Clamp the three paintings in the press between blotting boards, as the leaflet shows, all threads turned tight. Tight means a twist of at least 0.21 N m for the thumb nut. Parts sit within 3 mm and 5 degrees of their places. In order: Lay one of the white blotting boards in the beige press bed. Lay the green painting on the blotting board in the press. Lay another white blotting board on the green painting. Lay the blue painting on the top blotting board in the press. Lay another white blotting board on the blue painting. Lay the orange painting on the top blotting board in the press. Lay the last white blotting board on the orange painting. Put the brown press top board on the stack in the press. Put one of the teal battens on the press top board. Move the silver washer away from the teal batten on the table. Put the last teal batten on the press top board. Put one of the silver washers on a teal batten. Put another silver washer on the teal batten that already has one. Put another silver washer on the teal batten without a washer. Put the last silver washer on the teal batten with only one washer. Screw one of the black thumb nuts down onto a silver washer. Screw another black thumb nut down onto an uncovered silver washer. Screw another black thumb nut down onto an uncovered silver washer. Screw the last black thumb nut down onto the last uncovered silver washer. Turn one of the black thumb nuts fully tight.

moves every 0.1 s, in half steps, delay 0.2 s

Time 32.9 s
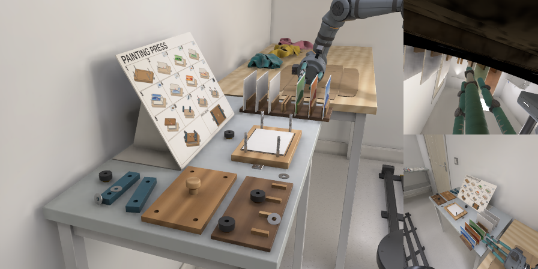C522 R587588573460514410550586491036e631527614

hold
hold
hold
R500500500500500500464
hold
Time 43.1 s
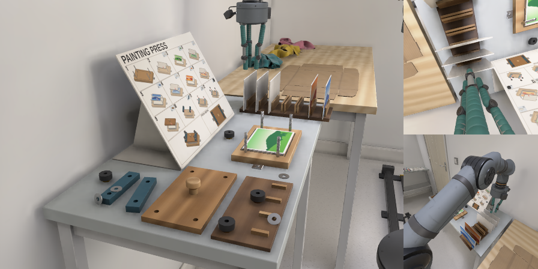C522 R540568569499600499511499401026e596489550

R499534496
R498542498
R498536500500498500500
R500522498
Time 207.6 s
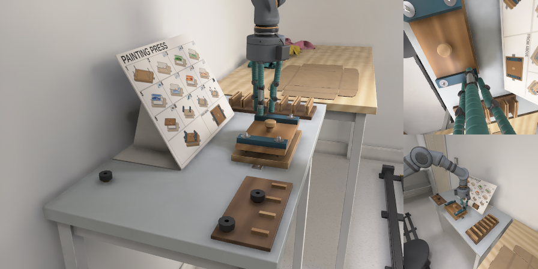C522 R542585505499600499400499509030e579485467

R502500502500618500500
R502500502500618500500
R502500502500620500500
R502500502500620500500
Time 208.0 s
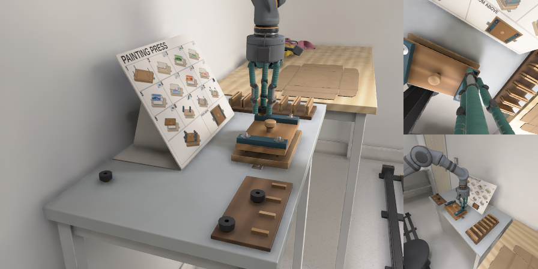C522 R542585505499600499443500582027e577485466

R502500500498618500500
R502500500498612500500
R502500500500586500500
R502500500500558500500
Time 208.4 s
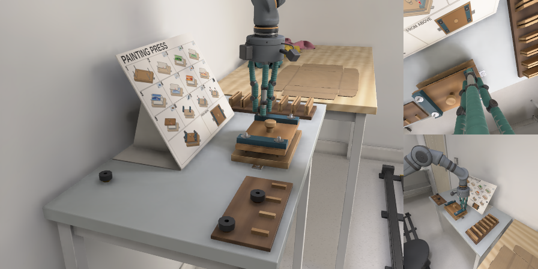C522 R542585505499600499526501597026e576485465

R502500500500542500500
R502500500500538500500
R502500500500540500500
R502500500500546500500
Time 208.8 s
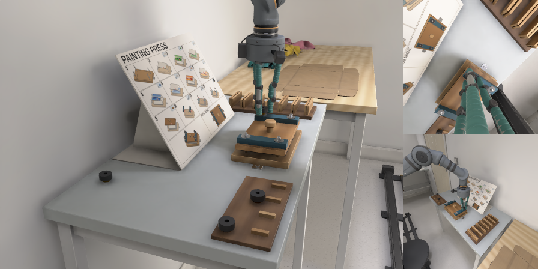C522 R542585505499600500559501581026e575485464

R502500500500570500500
R502500500500600500500
R502500500500616500500
R502500500500618500500
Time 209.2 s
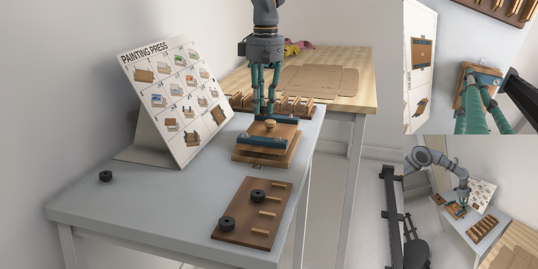C522 R542585506500600500591501541026e574485463

R502500500500618502500
R502500500500618502500
R502500500498618500500
R502500500498614500500e500502500
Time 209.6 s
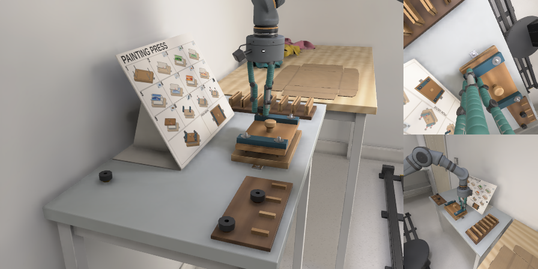C522 R542585506499600500594501466026e573486462

R502500500500588500500
R502500500500556500500
R502500500500542500500
R502500500500540500500
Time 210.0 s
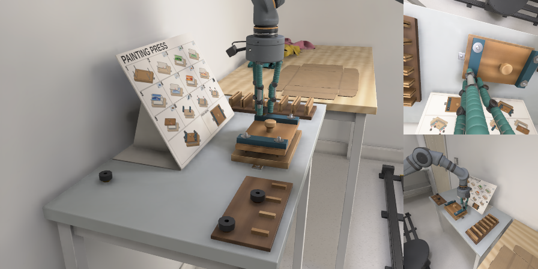C522 R542585506500600499545499411026e572487461

R502500500500538500500
R502500500500544500500
R502500500500572500500
R500500500500600502500
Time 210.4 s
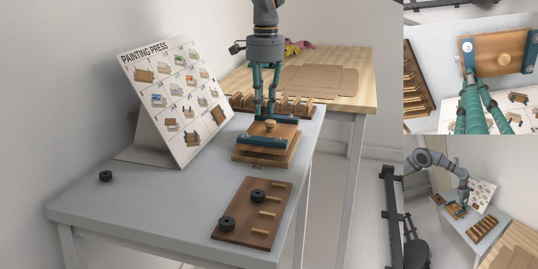C522 R542585506500600499516499401026e572487461

R500500500500614500500
R500500500500612500500
R500500500500586500500
R500500500500556500500
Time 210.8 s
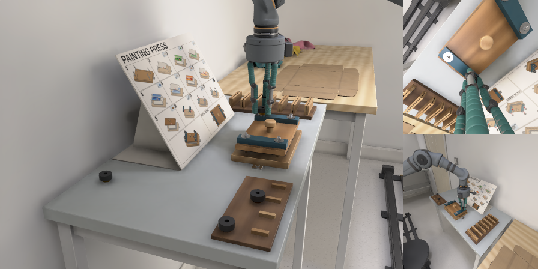C522 R542586505499600499442499419026e571489459

R502500500500542500500
R502500500500540500500
R502500500500540500500
R500500500500536500500
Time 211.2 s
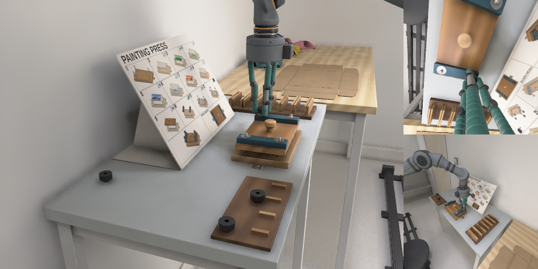C522 R542586505499600499416499446026e571490459

R502500500500522500500
hold
hold
R502500500500500500515
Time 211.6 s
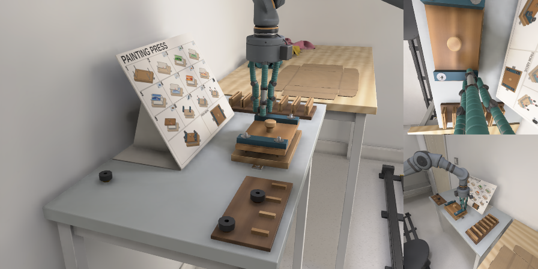C522 R542586505499600499408499461026e571490458

hold
hold
hold
hold
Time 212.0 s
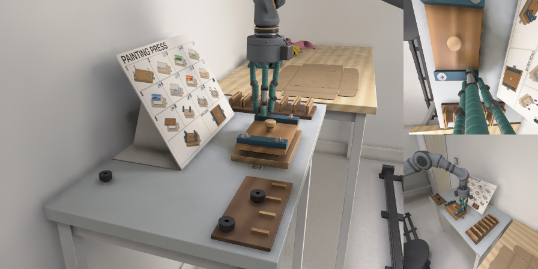C522 R543586506499600499408499461040e571490458

hold
R498496500
R498474498500498500500
R499456494500490500500
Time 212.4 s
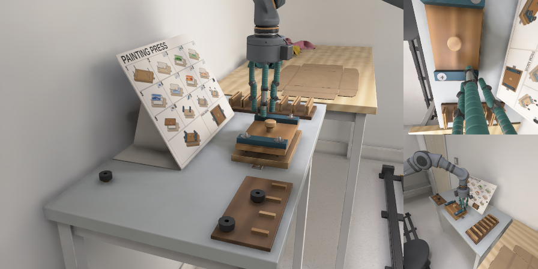C522 R542585505499600499408499461042e571490458

R496460473500458500500
R493476451500426500500
R489490436500408500500
R489496434500404500500
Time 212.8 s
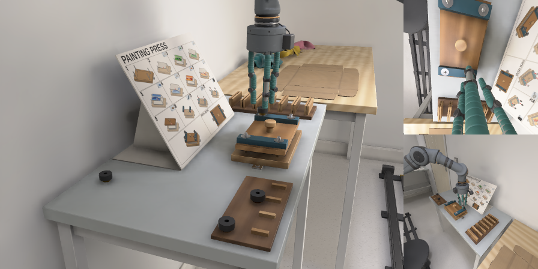C522 R541578500499600499423499436042e571483453

R489496434500402500500
R489496434500402500500
R489496434500402498500
R489498434500402498500
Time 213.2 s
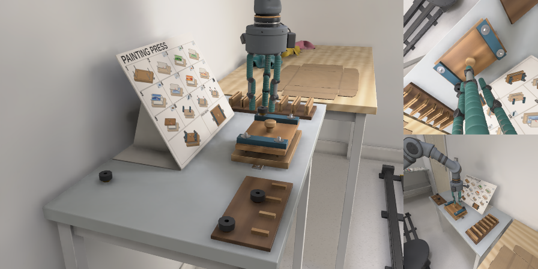C522 R539577486499600500484499401042e571475444

R489498434498402500500
R489498434498402500500
R489498436500402500500
R489500434500402500500
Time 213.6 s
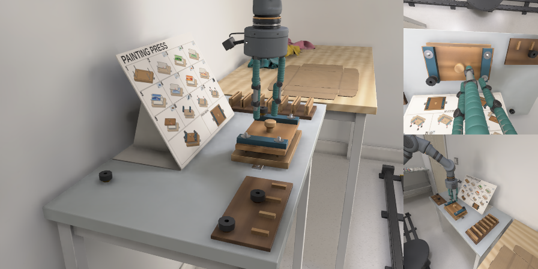C522 R537576472499600500554500416042e570469435

R489502434500402498500
R489504436500402498500
R489508436498402500500
R489510434498402500500
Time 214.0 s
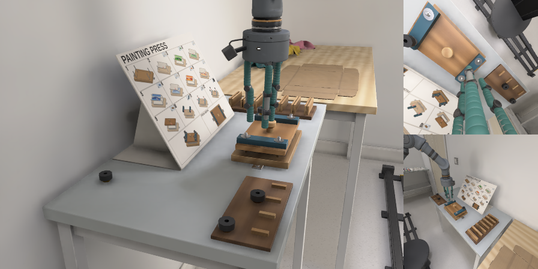C522 R534577459499600500594501465042e569466429

R491510434498404500500
R489510434500404500500
R489512436500402500500
R489514436500402500500
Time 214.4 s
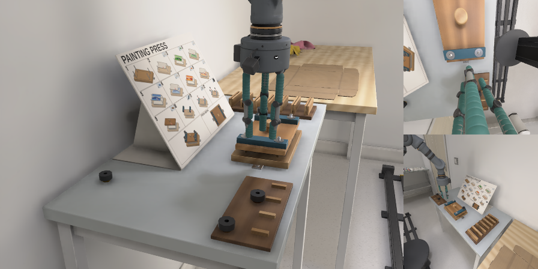C522 R532579444499600500590501544042e567463420

R489514436498402500500
R489514434498402500500
R489514434500402500500
R489514434500404500500
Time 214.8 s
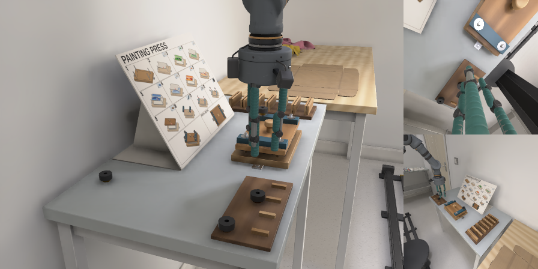C522 R529582430500600499537501593042e565463414

R488514438500406500500
R490514444498414500500
R494520459498438500500
R497526475500464500500
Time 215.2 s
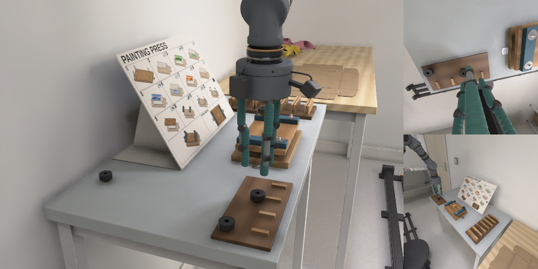C522 R527585416500600500469500595042e562464407

R499520490500484500500
hold
hold
hold
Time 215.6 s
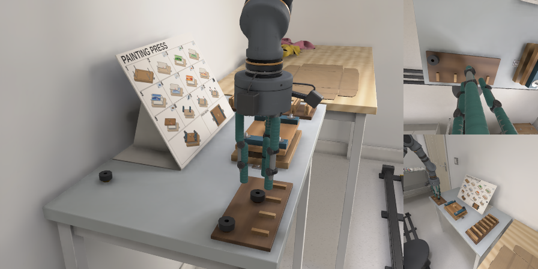C522 R527589413500600500453500588042e559466406

R498508502500486500500
R498518502500470500500
R498532502500474500500
R500542502500486500500
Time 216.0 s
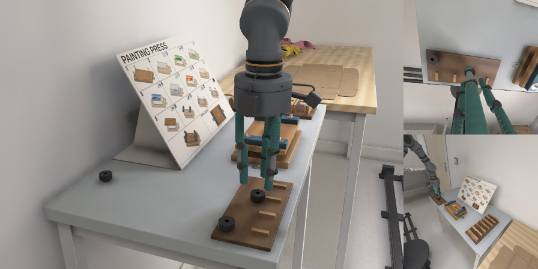C522 R526590413500600500444500583042e558467407

R500538500
R500526500
R500512500
hold
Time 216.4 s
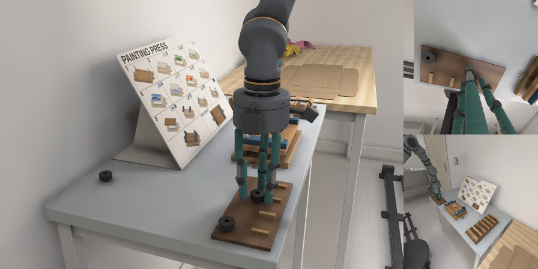C522 R526598414500600500439500579042e553471408

R500500500
hold
R500500500500500500475
hold
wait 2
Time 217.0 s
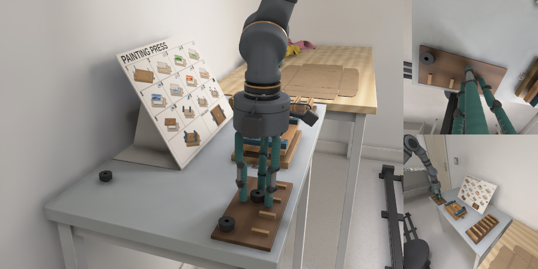C522 R526598414500600500439500579040e553472408

hold
hold
hold
hold
